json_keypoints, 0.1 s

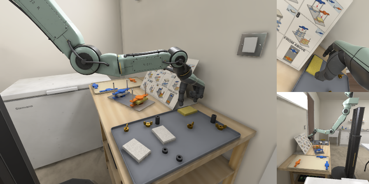R 735 -149 73, -1 0 -100, 100 -1 -1, 48, tips 20 10 149, 20 102 150, 8 52 90, -13 48 80. Base. Camera 247 -593 373, 39 84 -37, 90 -42 -2
{"arm": {"points": [735.4, -149.1, 192.7, 700.3, -148.9, 72.9, 768.8, -149.6, 72.4], "thumb": [19.9, 9.6, 148.6], "index": [19.7, 101.9, 149.9], "middle": [8.2, 52.4, 89.7], "ring": [-13.4, 48.4, 79.5]}, "base": [0.0, 0.0, 0.000]}

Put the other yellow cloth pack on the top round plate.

{"arm": {"points": [734.9, -149.7, 185.6, 700.7, -150.3, 65.6, 769.1, -149.6, 65.6], "thumb": [20.0, 9.7, 148.6], "index": [19.8, 101.8, 149.9], "middle": [8.2, 52.5, 89.8], "ring": [-13.4, 48.6, 79.4]}, "base": [0.1, 0.0, 0.000]}
